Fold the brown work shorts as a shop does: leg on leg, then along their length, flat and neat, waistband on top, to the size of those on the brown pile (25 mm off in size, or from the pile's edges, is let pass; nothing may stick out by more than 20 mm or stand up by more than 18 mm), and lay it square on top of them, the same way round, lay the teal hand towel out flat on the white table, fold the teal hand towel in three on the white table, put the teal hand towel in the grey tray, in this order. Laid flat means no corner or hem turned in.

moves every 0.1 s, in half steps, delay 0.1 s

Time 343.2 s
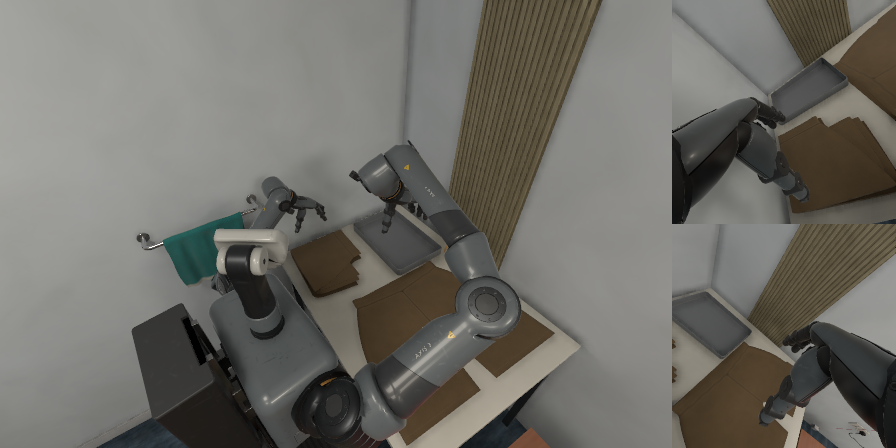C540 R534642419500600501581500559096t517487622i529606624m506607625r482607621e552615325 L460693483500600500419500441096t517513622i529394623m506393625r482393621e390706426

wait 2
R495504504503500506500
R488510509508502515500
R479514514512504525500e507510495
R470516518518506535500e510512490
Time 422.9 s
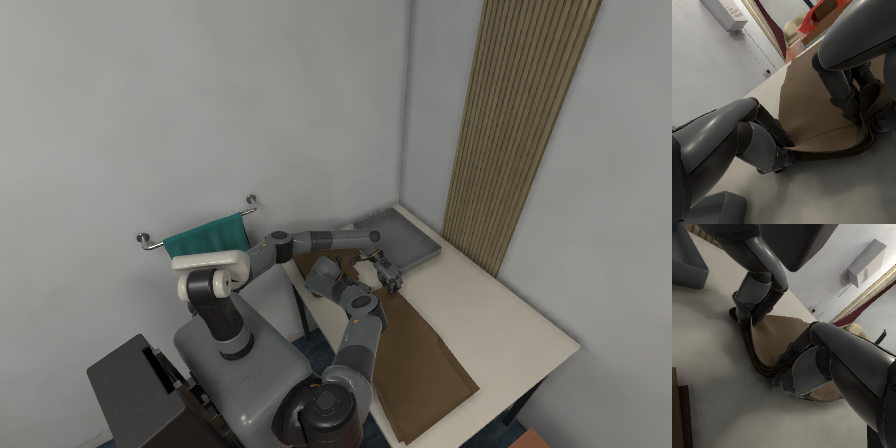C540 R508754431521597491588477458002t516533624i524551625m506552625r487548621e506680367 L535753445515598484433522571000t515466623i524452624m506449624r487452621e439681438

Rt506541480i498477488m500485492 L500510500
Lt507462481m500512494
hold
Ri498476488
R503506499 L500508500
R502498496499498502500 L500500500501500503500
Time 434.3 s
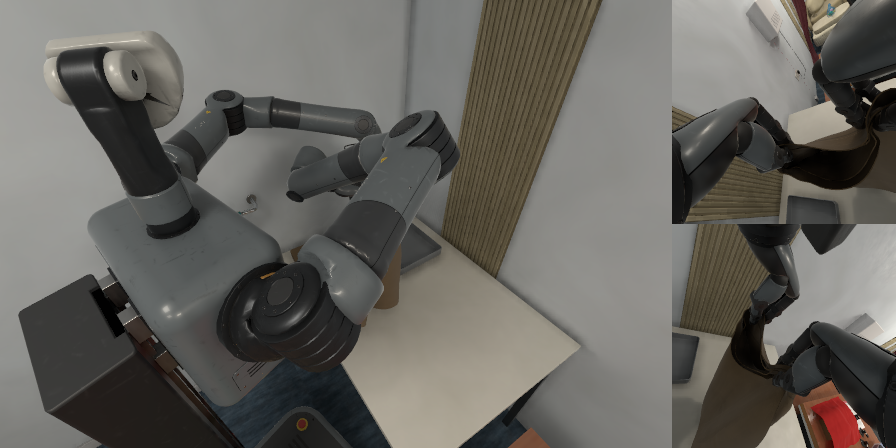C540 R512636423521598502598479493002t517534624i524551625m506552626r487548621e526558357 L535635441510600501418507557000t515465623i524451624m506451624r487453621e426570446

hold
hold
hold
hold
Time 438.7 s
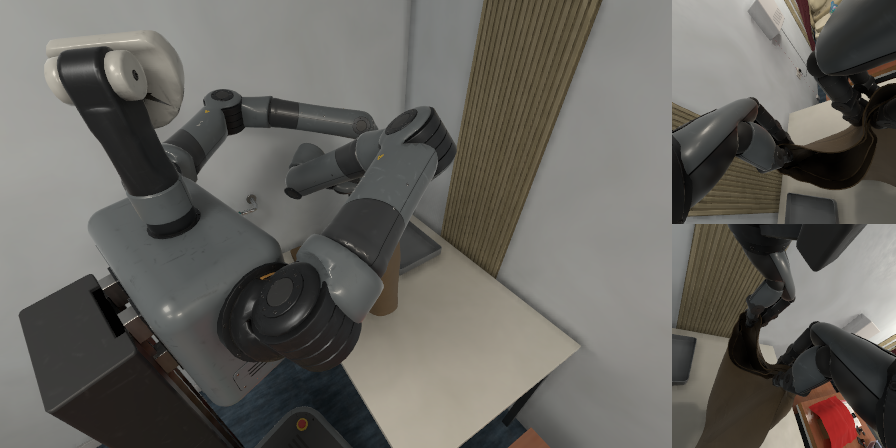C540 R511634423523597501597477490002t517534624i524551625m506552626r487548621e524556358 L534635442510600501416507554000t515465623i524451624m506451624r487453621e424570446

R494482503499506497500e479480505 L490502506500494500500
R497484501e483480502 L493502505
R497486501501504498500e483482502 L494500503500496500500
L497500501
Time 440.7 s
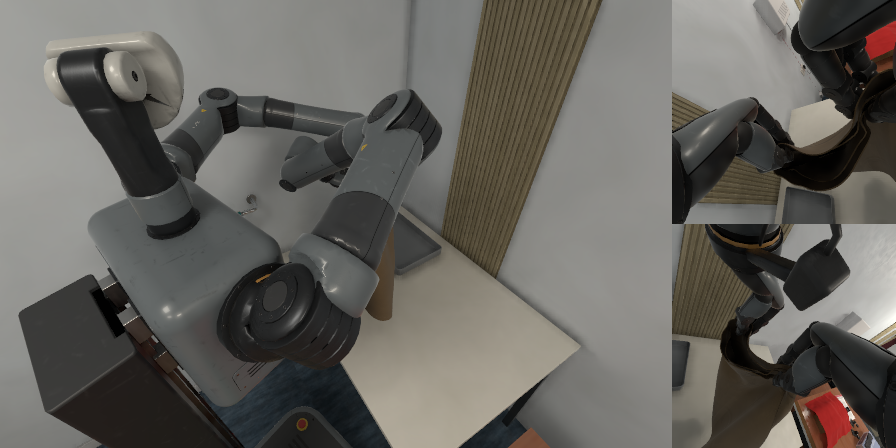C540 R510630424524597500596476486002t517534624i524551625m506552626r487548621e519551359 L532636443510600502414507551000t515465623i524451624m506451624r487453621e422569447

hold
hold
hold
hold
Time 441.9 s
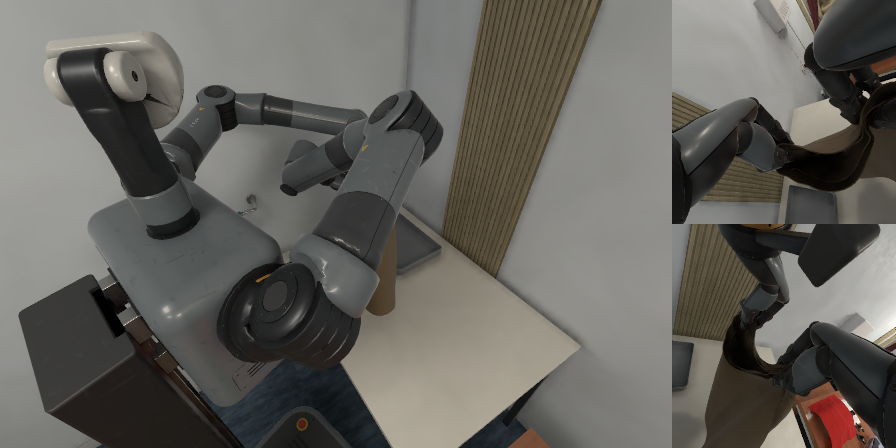C540 R510632424525597504596476489002t517534624i524551625m506552626r487548621e520552359 L532632444511599504414507550000t515465623i524451624m506451624r487453621e421567446

R498508499504496500500 L498482504503498499500
R498508499504494500500 L499482502503498499500
R498508499503496499500 L499484502
R498506499503498499500 L499488502500498500500
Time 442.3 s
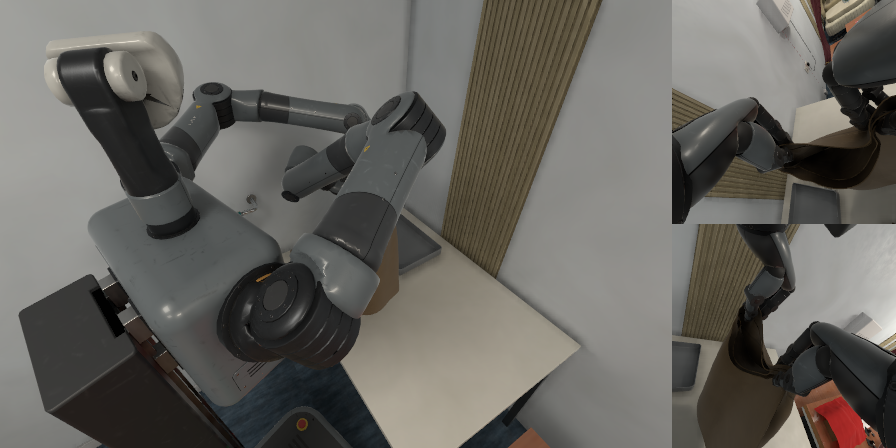C540 R509635424525597507597476491002t517534624i524551625m506552626r487548621e521552359 L532629445511599505413507549000t515465623i524451624m506451624r487453621e420565446

L499492502
hold
hold
hold
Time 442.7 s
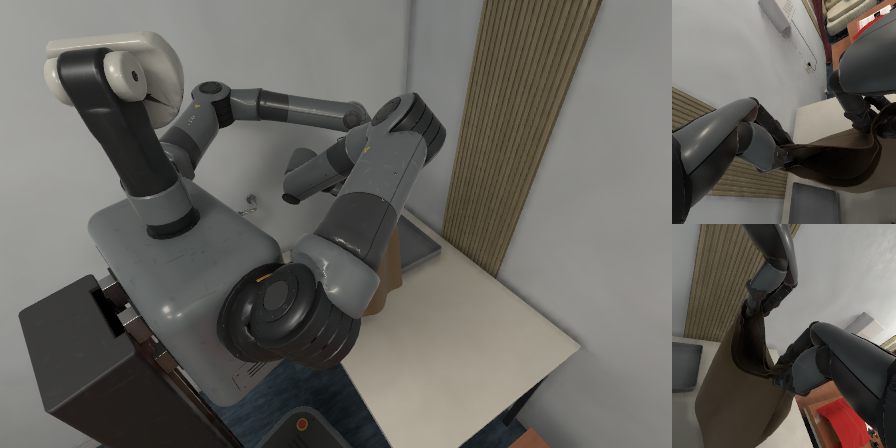C540 R509635424525596508597476491002t517534624i524551625m506552626r487548621e521552359 L532628445511599505413507548000t515465623i524451624m506451624r487453621e419565446

hold
hold
hold
hold
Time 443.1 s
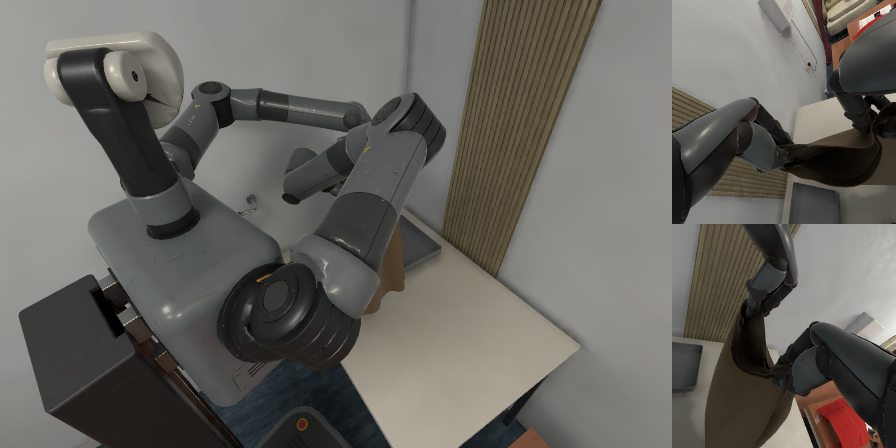C540 R509635424525597508597476491002t517534624i524551625m506552626r487548621e521552359 L532628445511599505413507548000t515465623i524451624m506451624r487453621e419565446

hold
hold
hold
hold
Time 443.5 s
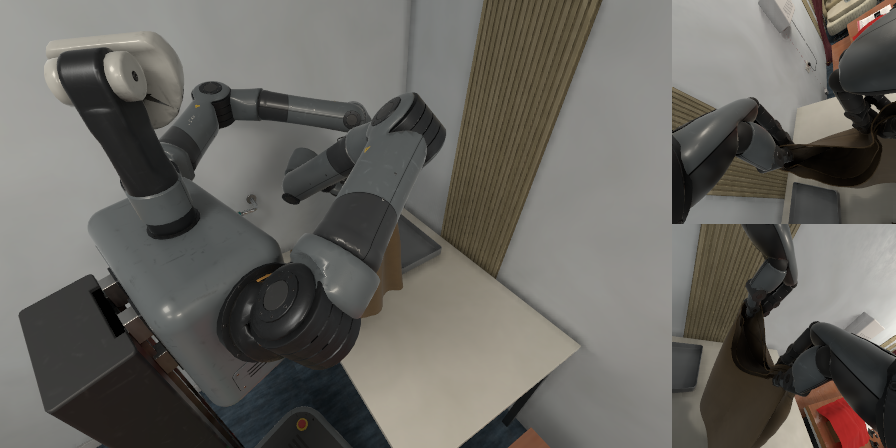C540 R509635424525597508597476491002t517534624i524551625m506552626r487548621e521552359 L532628445511599505413507548000t515465623i524451624m506451624r487453621e419565446

hold
hold
hold
hold
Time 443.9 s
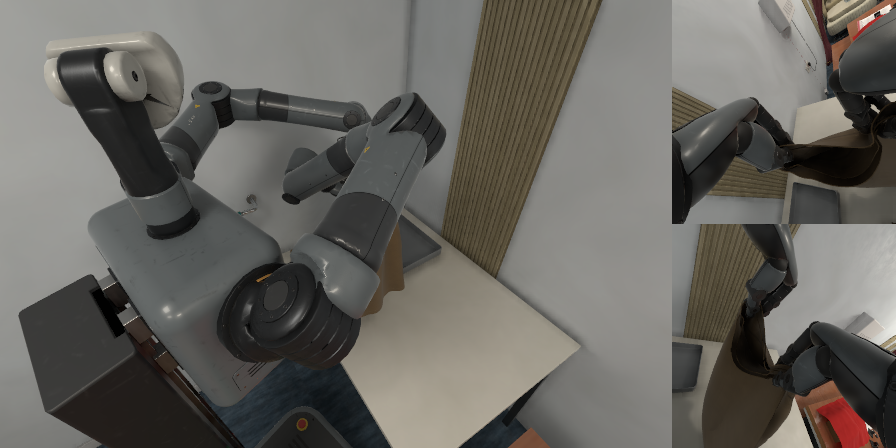C540 R509635424525597508597476491002t517534624i524551625m506552626r487548621e521552359 L532628445511599505413507548000t515465623i524451624m506451624r487453621e419565446

hold
R501500498500496500500 L499498502503496499500
R504500497500492500500 L498498504503494499500
R505498496500490500500 L498498504500492500500
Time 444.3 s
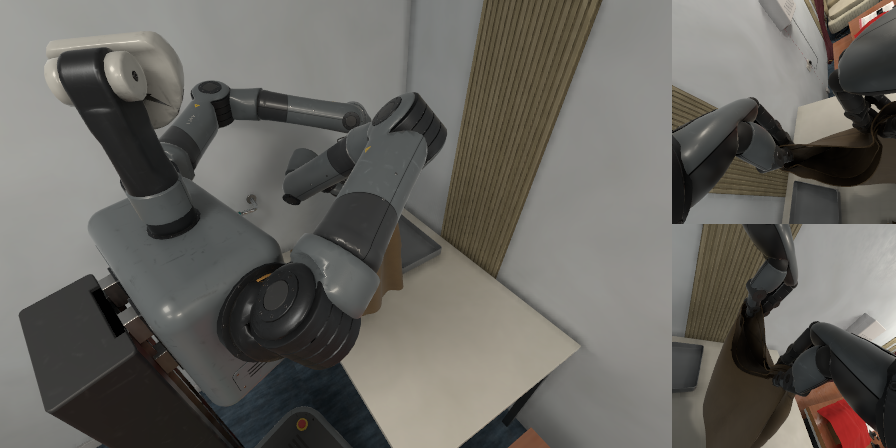C540 R510635424525596509597476494002t517534624i524551625m506552626r487548621e521552358 L531628446511599506412507546000t515465623i524451624m506451624r487453621e419564446

R505498496500490500500 L497498505500492500500
R506498497500490500500 L497498505502490501500e497482496
R506500497500488500500 L496498507502488501500
R508500498500488500500 L498498508502488501500
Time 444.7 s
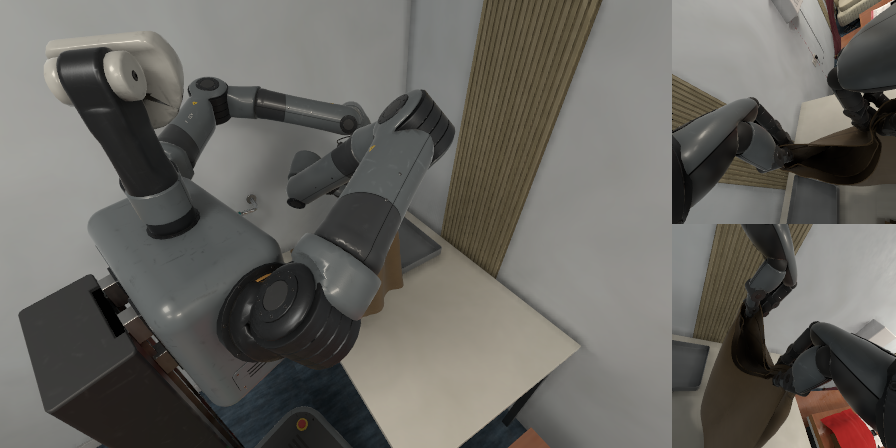C540 R511635424524596511597475502001t517534624i524551625m506552626r487548621e524551356 L531628447510599508408506539000t514465623i524451624m506451624r487453621e418561446

R508500498500486500500 L498498508500488500500
R509498500500486500500 L495498509502486501500
R510500499500486500500 L495498509502486501500
R510500499500484500500 L495498509502486501500
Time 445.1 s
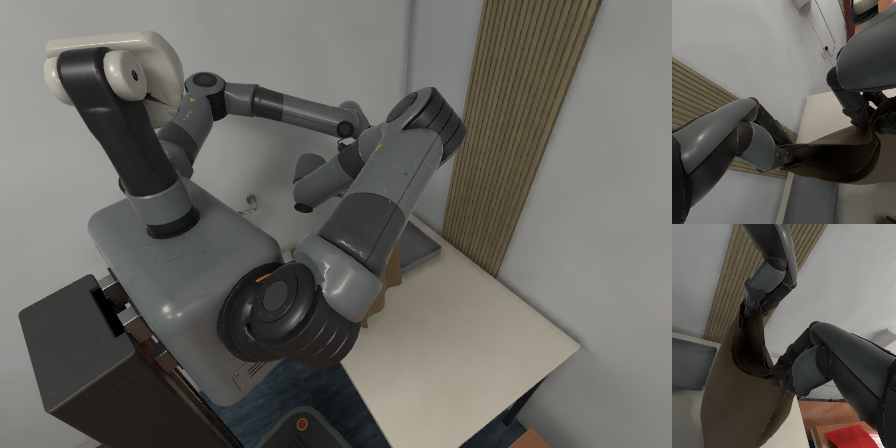C540 R513635424523596514596475511001t517534624i524551625m506552626r487548621e526549353 L530628449509599510405506530000t514464623i524451624m506451624r487453621e417559445

R510498499500484500500 L495500509502484501500
R510498499501484498500e508488486 L495498509503484499500
R510500499500484500500 L495498509503484499500
R512500500500482500500 L494498511502484501500
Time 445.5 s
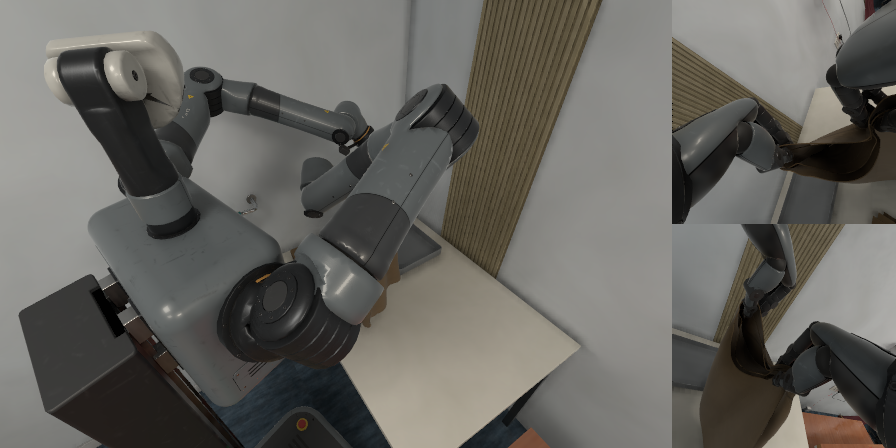C540 R516635424522596517594475523001t517534624i524551625m506552626r487548621e529547350 L529628451508599512402506518000t514464623i524451624m506451624r487453621e416556444

R512500500500482500500 L494500511502484501500e501482494
R512498500500482500500 L495498509502484501500
R512498500500482500500 L495498509502482501500
R512500500500482500500 L493498508504482502500
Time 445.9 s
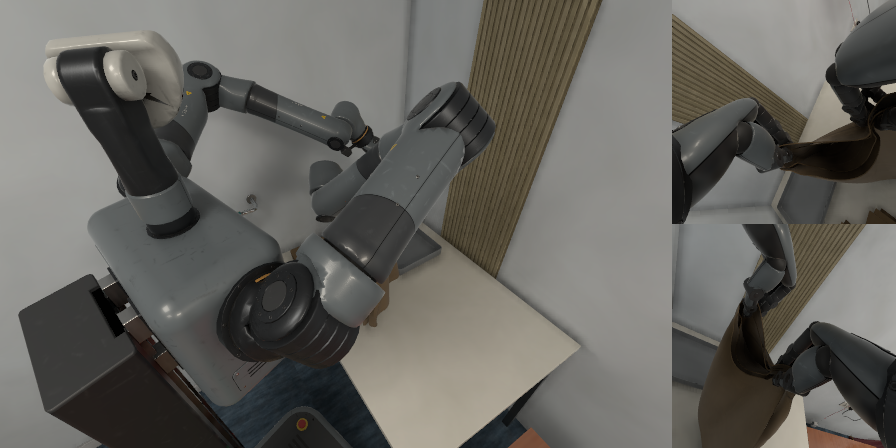C540 R518635425520596520590474535001t517534624i524551625m506552626r487548621e532546346 L528628453505599514400505506000t514464623i524452624m506451624r487453621e416553443

R512500500500482500500 L493498510504482502500
R512500502500482500500 L493498510502482501500
R512500502500482500500 L493498508502484501500
R512500502500482500500e511494479 L495500509502484501500e501494498
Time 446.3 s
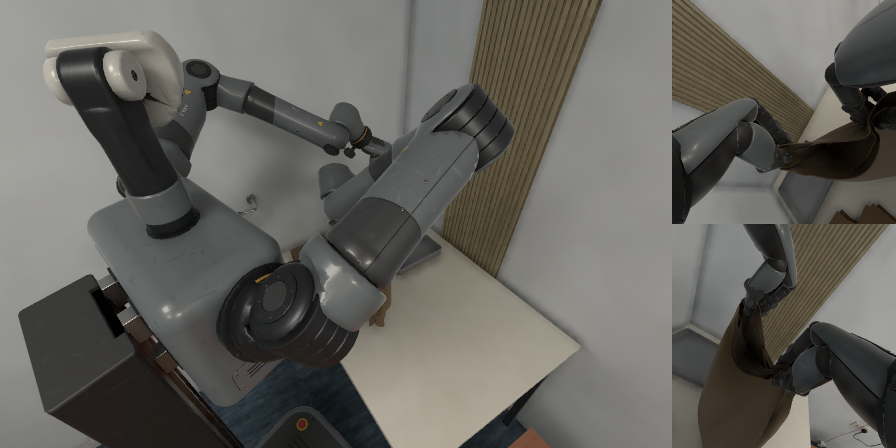C540 R521635426517596523584474547001t517534624i524552625m506552626r487548621e536546342 L527628455503599516400504493000t514464623i524452624m506451624r487453621e415552443

R512500502500482500500e511494479 L495500509502482501500
R513500500500482500500e514498478 L493498508504482502500
R513500500500482500500e513500480 L492498507504484502500
R512500502500484500500 L493498508501484503500
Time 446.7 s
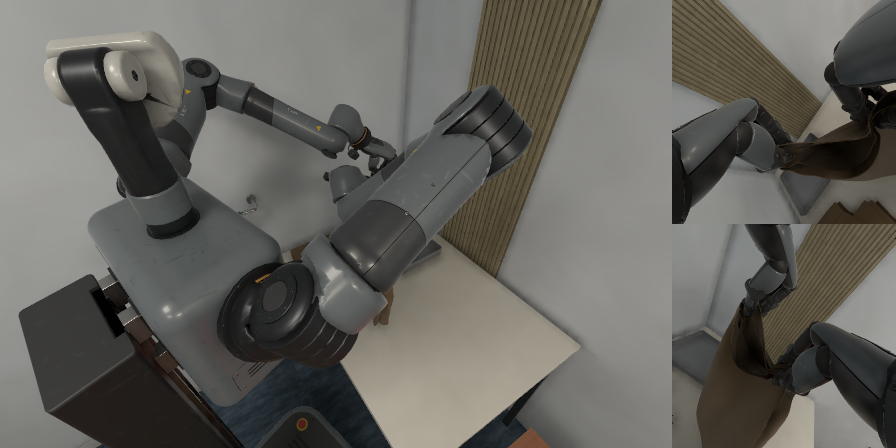C540 R523635427514596526577473558001t518534624i524552625m506551626r487548621e539545337 L526628456500598517402504480000t514464623i524452624m506451624r487453621e416552443

R512500502500484500500 L493500510501484503500
R512502502500484500500 L493500508502484501500
R512502502500484500500 L493500508504486502500
R512500502500486500500 L493498508503486504500
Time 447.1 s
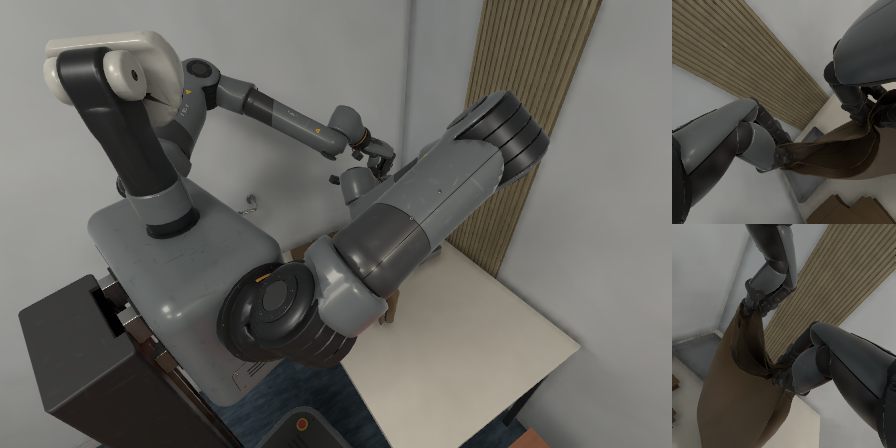C540 R525635428511595528569473567001t518534624i524552625m506551626r487548621e541546333 L525628458498598518405503469000t514464623i524452624m506451624r487453621e416552443

R513500500500486500500 L492498507501486503500
R512502500500488500500 L493498505502488501500
R511502501500488500500 L494498506502488501500
R511502501500488500500 L493498508501488503500
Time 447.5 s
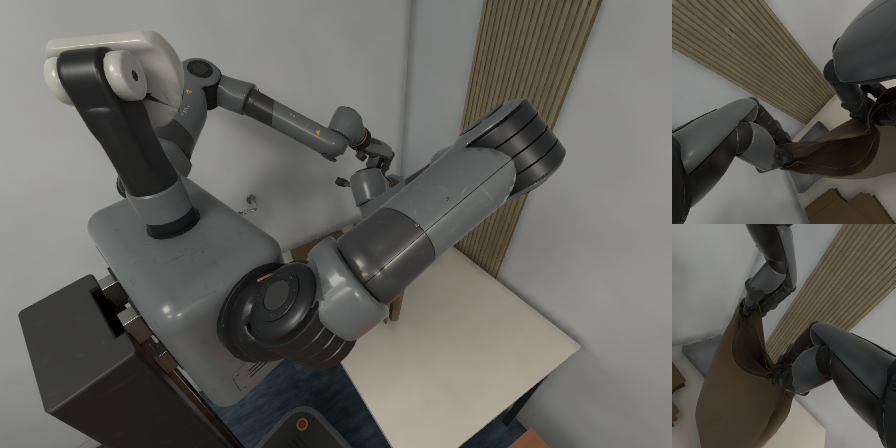C540 R528635429509595529563472573001t518534624i524552625m506551626r487548621e544547330 L524628458495598518408503460000t514464623i524452624m506451624r487453621e417552443

R511500501500490500500 L493500508501490503500
R511500501500492500500 L494498506502492501500
R509502500500494500500e501498494 L495498504504494502500
L495498504501496503500
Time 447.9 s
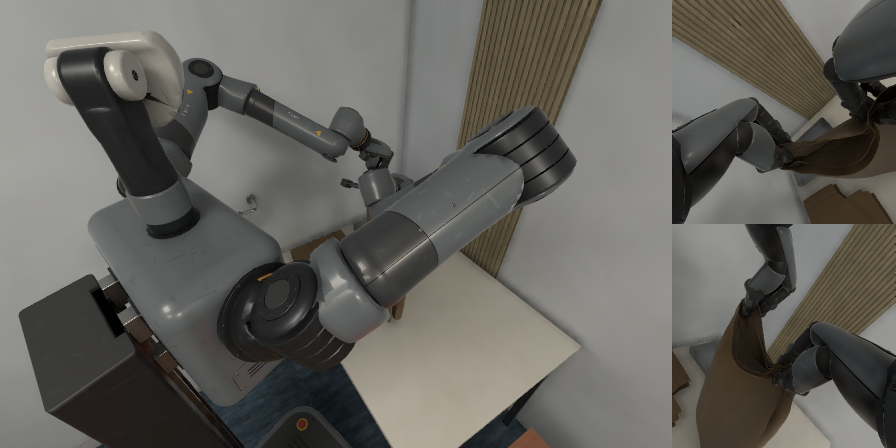C540 R529635430506595531558472577001t518534624i524552625m506551626r487548621e545548328 L523628459494598518411503455000t514464623i524452624m506451624r487453621e417552443

hold
R502500496498500499500
hold
L498498504502500501500
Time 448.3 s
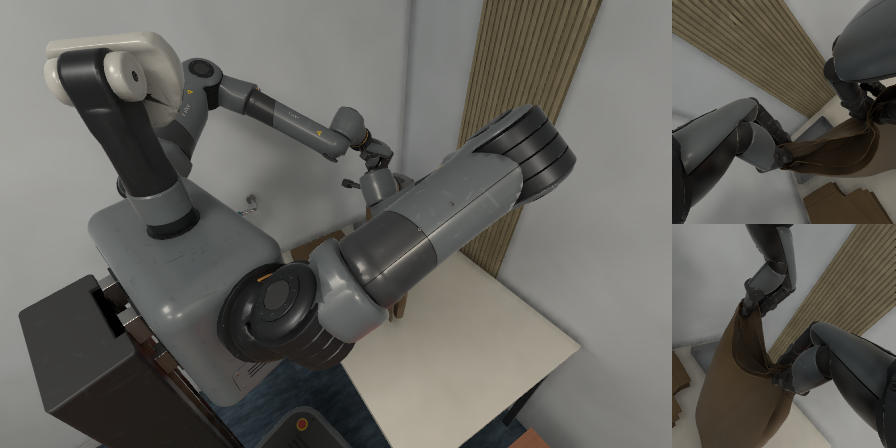C540 R529635431506595530557471577001t518534624i524552625m506551626r487548621e545547328 L523628459493598518411502454000t514464623i524452624m506451624r487453621e417552443

hold
hold
hold
B502500503
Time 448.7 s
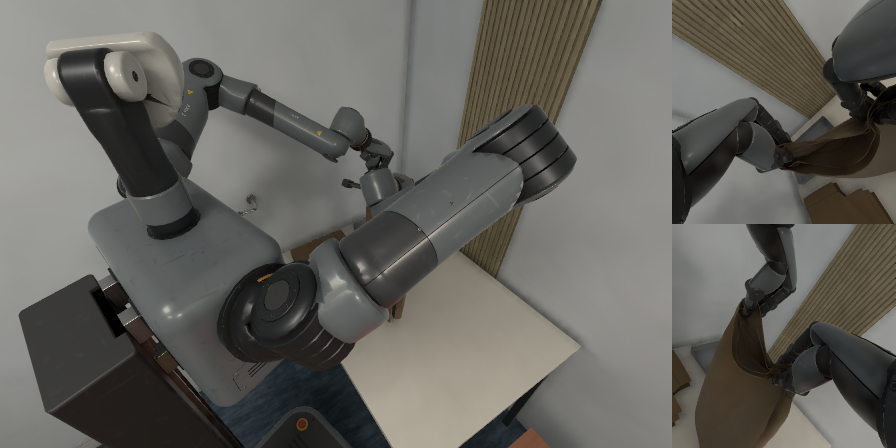C540 R529635431506595530557471577001t518534624i524552625m506551626r487548621e545547328 L523628459493598518411502454000t514464623i524452624m506451624r487453621e417552443

B509500516
B518501533
L495504513 B526501547
R502508513 L494506519 B531501551
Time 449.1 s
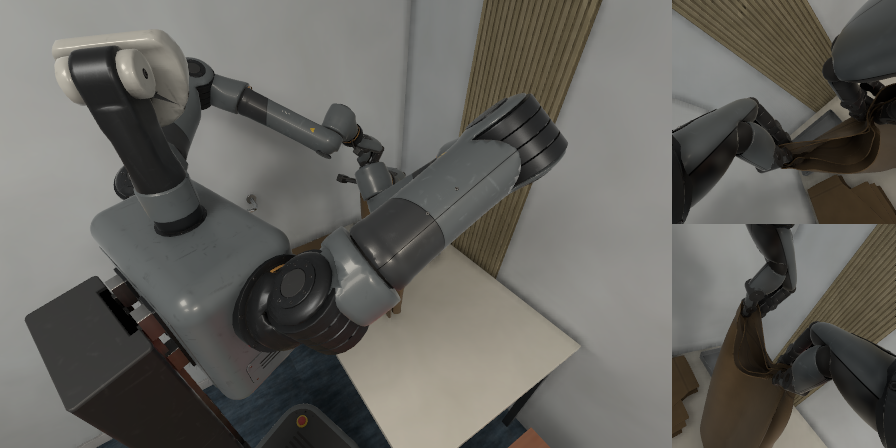C540 R522634444503595532548471583001t518534624i524552625m506551626r487548621e548547345 L512627472491598518417503445000t514464623i524452624m506451624r487453621e409552446

B532501552
L496500507 B529501550
B523500539
B514500523
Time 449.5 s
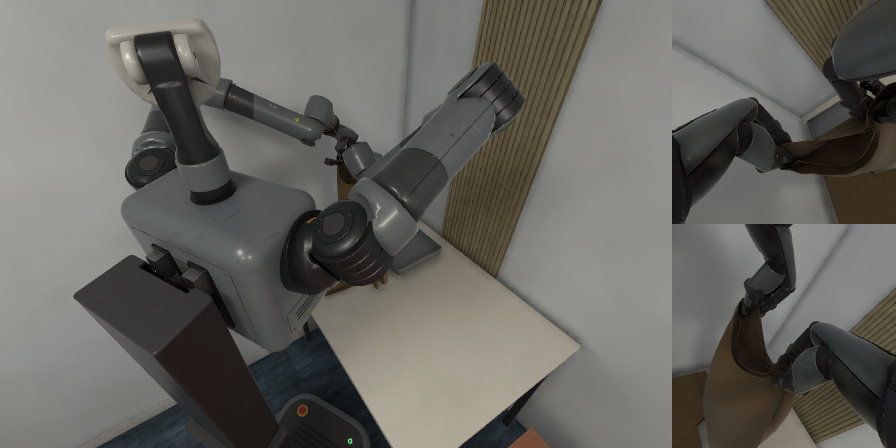C540 R509635470498595531535472589001t518535624i524552625m506551626r487548621e551547374 L495629496489598515426502432000t514464623i524452624m506451624r487453621e398552451

L497492489
R506498485
hold
hold
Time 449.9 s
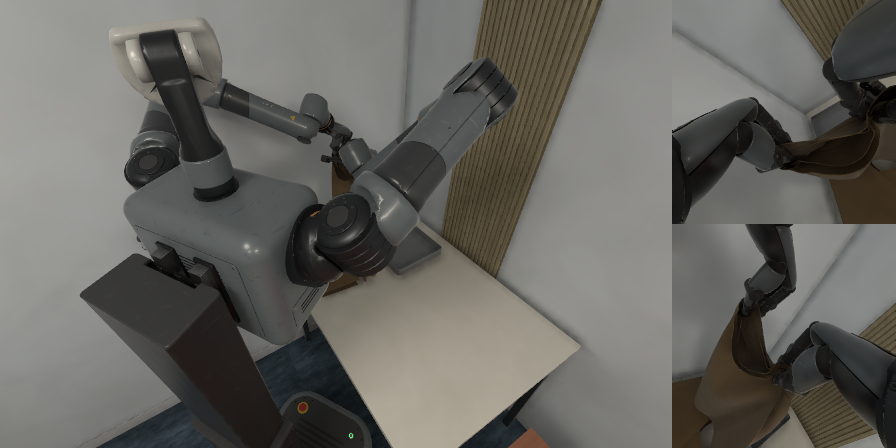C540 R509634469498595531534471589001t518535624i524552625m506551626r487548621e551547375 L495628495488598516427502432000t514464623i524452624m506451624r487453621e398552452

hold
R501504503
L494500506
hold
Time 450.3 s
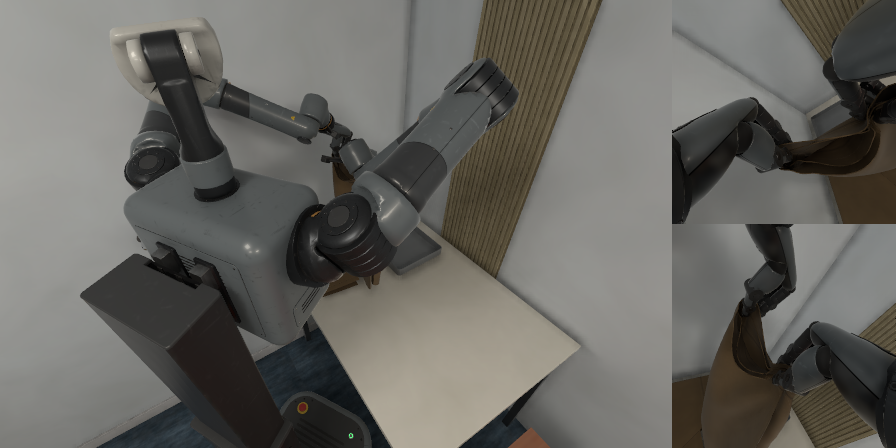C540 R508635470498595531534472590001t518535624i524552626m506551626r487548621e551547375 L494628496488598516427502432000t514464623i524452624m506451624r487453621e397552451

hold
hold
R500500500500500500500 L500500500500500500500
R499500502
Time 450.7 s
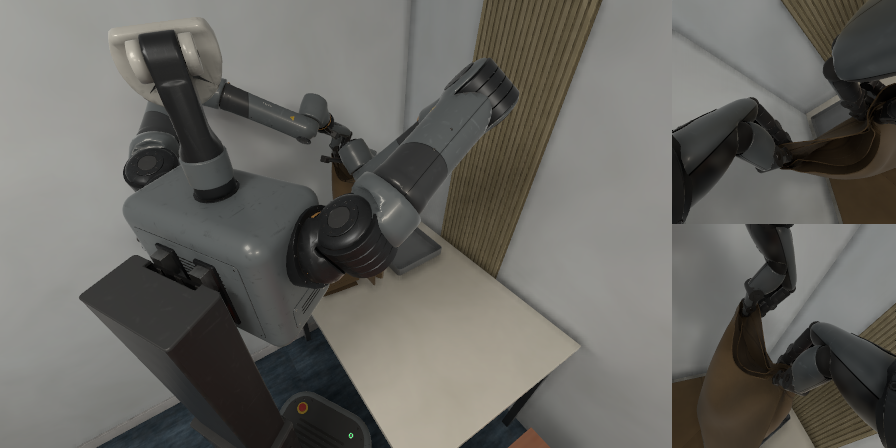C540 R508634470498595531534471590001t518535624i524552625m506551626r487548621e551547376 L494628495489598516427503431000t514464623i524452624m506451624r487453621e397552451

hold
hold
hold
hold
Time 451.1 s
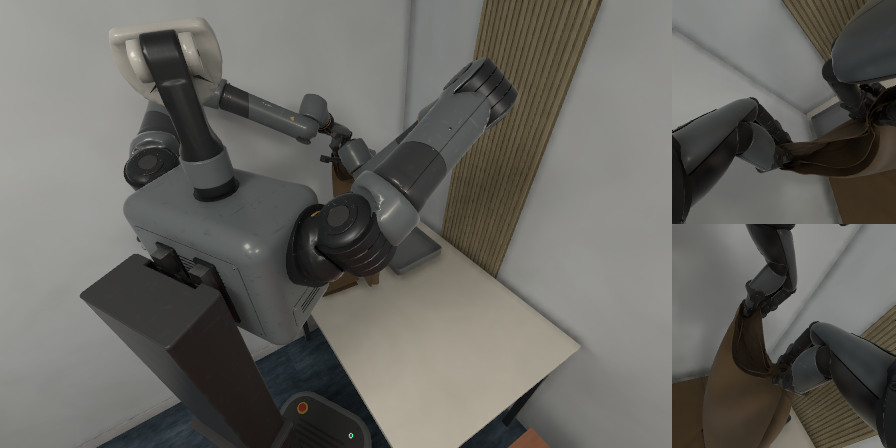C540 R508635470498595531534471590001t518535624i524552625m506551626r487548621e551548376 L494628496489598516427503432000t514464623i524452624m506451624r487453621e397552451

hold
hold
L497500501
hold
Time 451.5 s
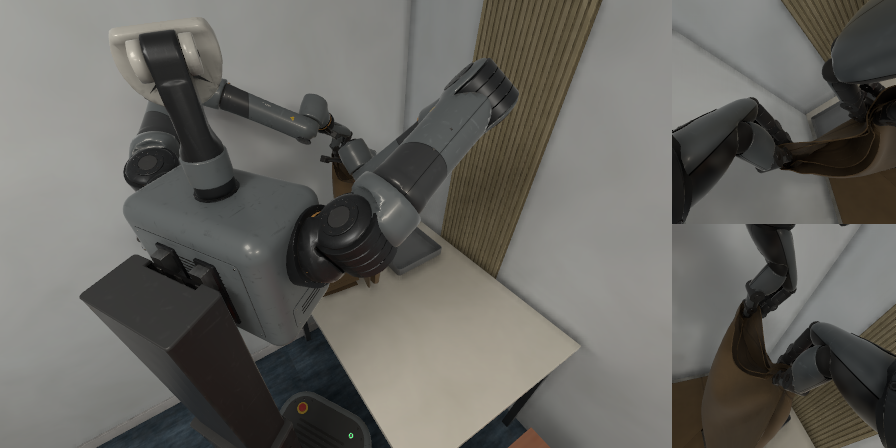C540 R508635470498595531534471590001t518535624i524552625m506551626r487548621e551547376 L494628496489598516427503432000t514464623i524452624m506451624r487453621e397552451

hold
hold
hold
hold
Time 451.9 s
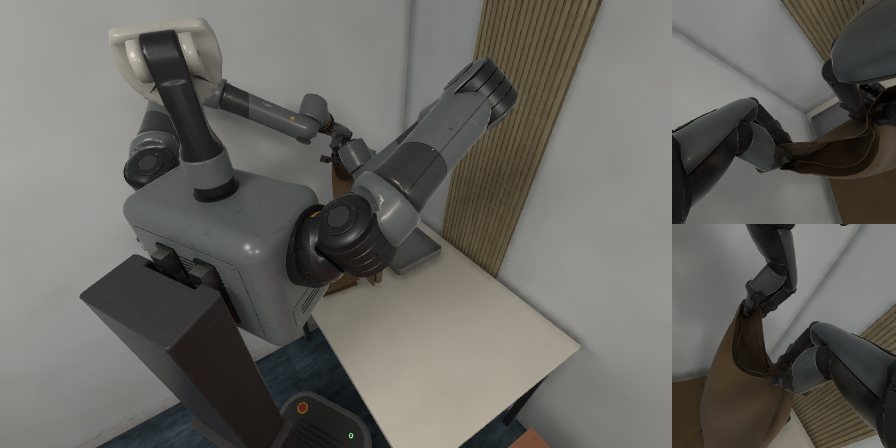C540 R508635470498595531534471590001t518535624i524552625m506551626r487548621e551547376 L494628496489598516427503432000t514464623i524452624m506451624r487453621e397552451

hold
hold
hold
hold
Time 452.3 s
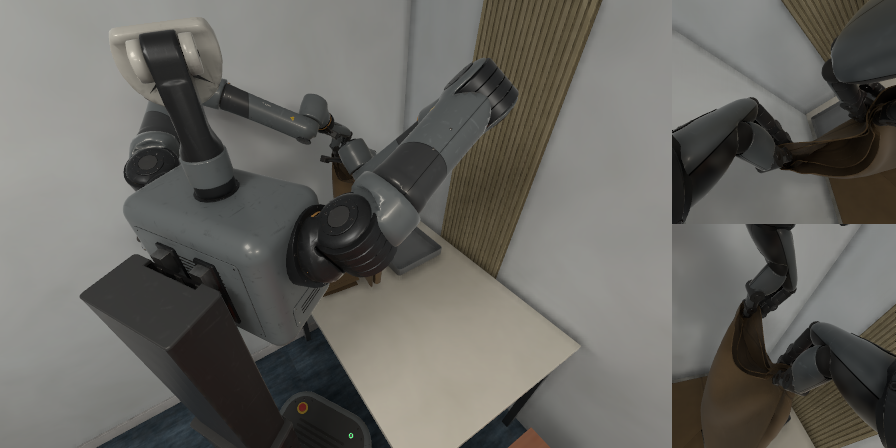C540 R508635470498595531534471590001t518535624i524552625m506551626r487548621e551547376 L494628496489598516427503432000t514464623i524452624m506451624r487453621e397552451

hold
hold
hold
hold
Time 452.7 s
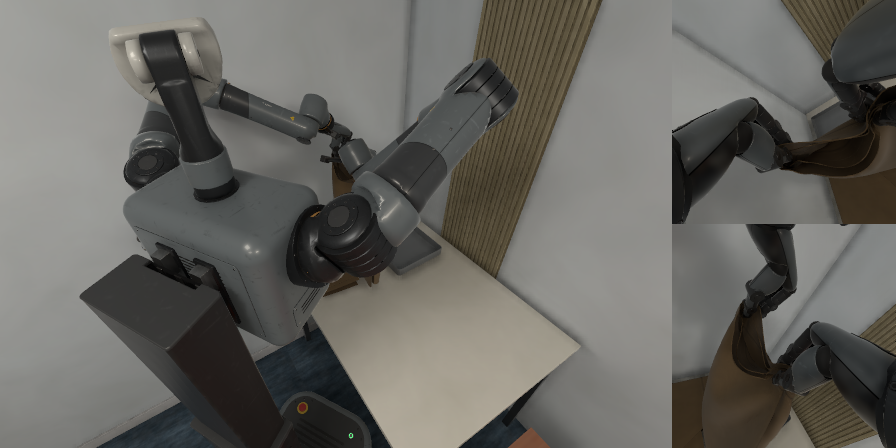C540 R508635470498595531534471590001t518535624i524552625m506551626r487548621e551547376 L494628496489598516427503432000t514464623i524452624m506451624r487453621e397552451

hold
hold
hold
hold
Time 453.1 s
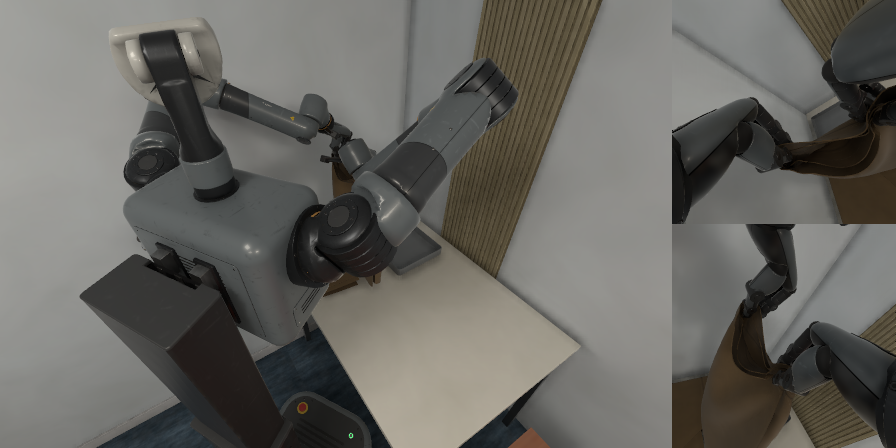C540 R508635470498595531534471590001t518535624i524552625m506551626r487548621e551547376 L494628496489598516427503432000t514464623i524452624m506451624r487453621e397552451

hold
hold
hold
hold
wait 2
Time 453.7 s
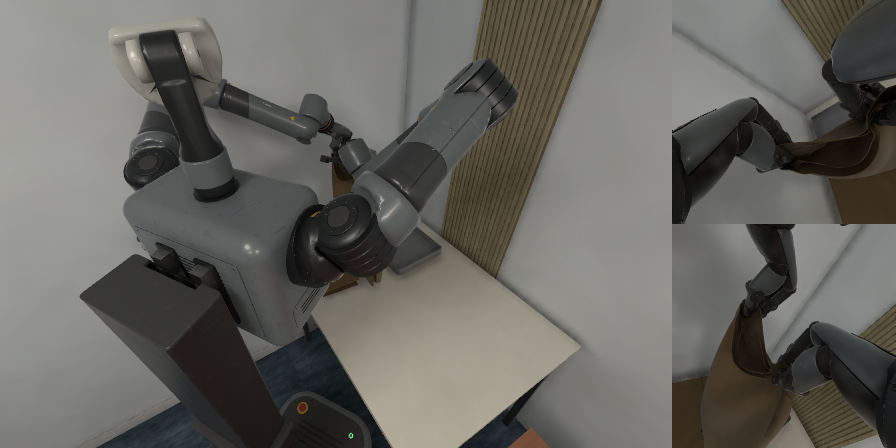C540 R508635470498595531534471590001t518535624i524552625m506551626r487548621e551547376 L494628496489598516427503432000t514464623i524452624m506451624r487453621e397552451

hold
hold
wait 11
R502504501 L499504502
R504510502 L502508505
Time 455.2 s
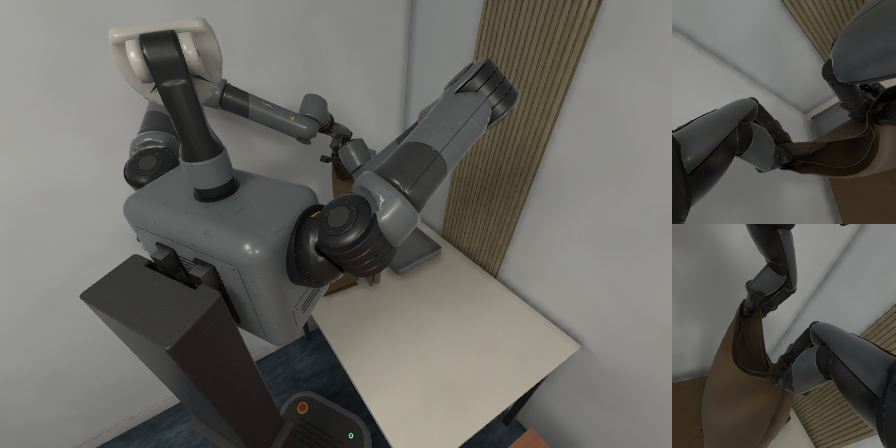C540 R508635470498595531534471590001t518535624i524552625m506551626r487548621e551548376 L494628496489598516427503432000t514464623i524452624m506451624r487453621e397552452

R503512504 L503512506
R502514505 L502514508
R502514505 L502514508
R503514506 L502514508
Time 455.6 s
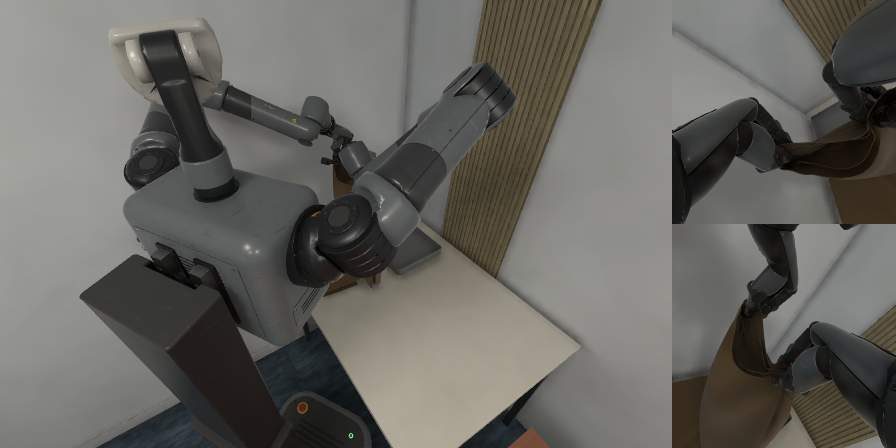C540 R508638471498595531534471590001t518535624i524552625m506551626r487548621e551550377 L495631497489598516427502431000t514464623i524452624m506451624r487453621e399554452

R502514508 L502514508
R501514507 L501514510
R500514509 L501514510501500503500
R499514511 L500514512
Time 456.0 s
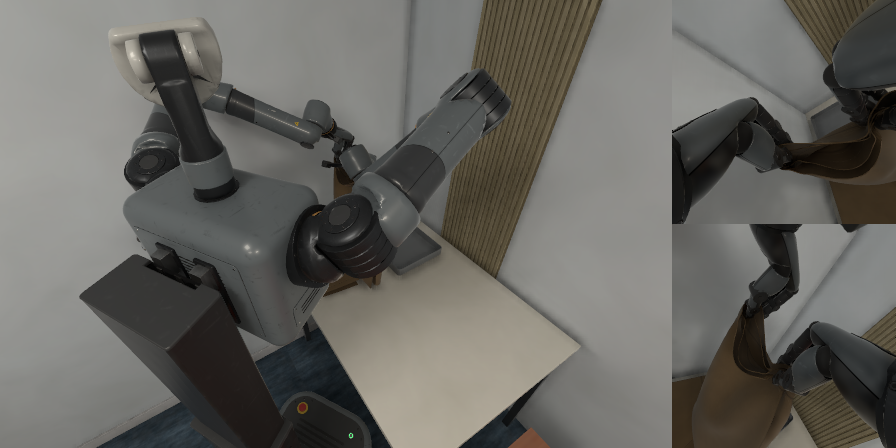C540 R508641473498595531534472590001t518535624i524552625m506551626r487548621e551553380 L496634499488598516427502432000t514464623i524452624m506451624r487453621e401556453

R497510510 L499512511
R497508510e489502512 L497508510
R494506511 L494504511
R493502512 L492502511
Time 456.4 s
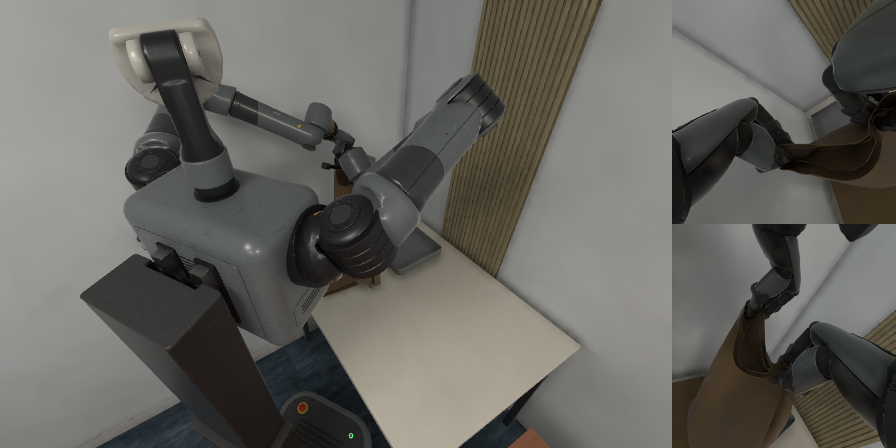C540 R508643475498595531534472590001t518535624i524552625m506551626r487548621e549554382 L496637502487598516427502431000t514464623i524452624m506451624r487453621e401557454

R492502514 L491502513
R490502515 L491502516
R489502519 L490502518
R487502520 L488502518e498496499
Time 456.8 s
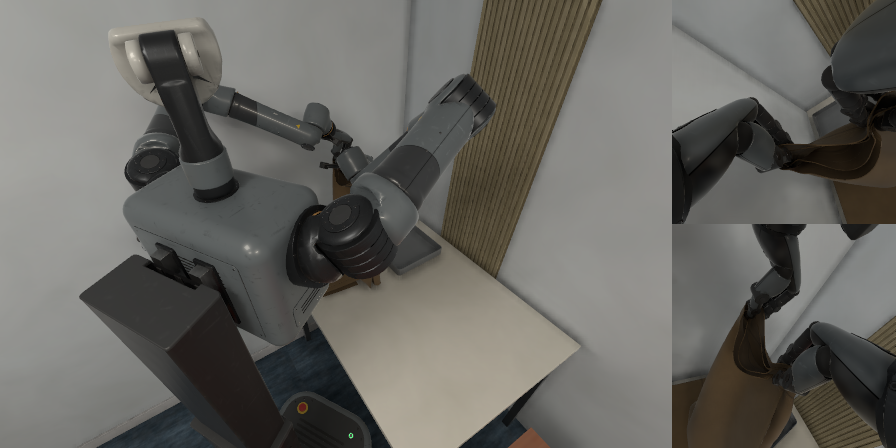C540 R506644479498595531534472590001t518535624i524552625m506551626r487548621e547556385 L494637505487598516427502431000t514464623i524452624m506451624r487453621e401558454

R487500520 L484502521
R484500521 L486500522
R486500522 L485500524
R483500523 L483500523
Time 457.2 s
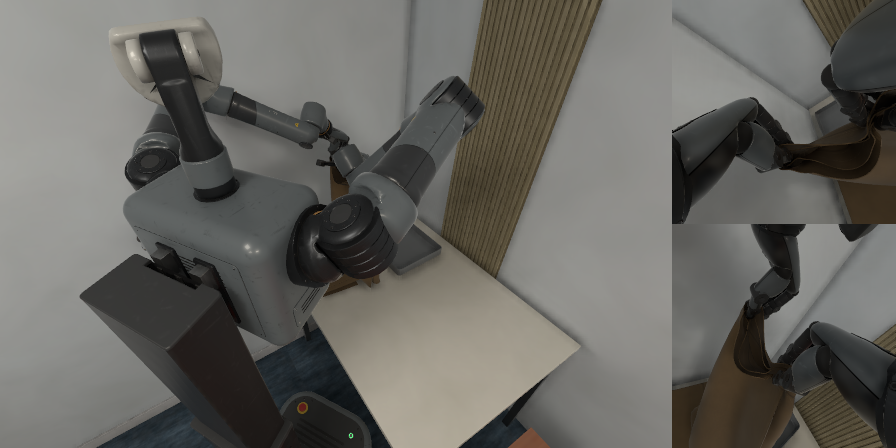C540 R503644484498595531534472590001t518535624i524552625m506551626r487548621e543557388 L491638510487598516427502432000t514464623i524452624m506451624r487453621e400558454

R483500523e477502517 L483500523
R484500521 L483500523
R487498520 L484500521
R485498519 L484500521
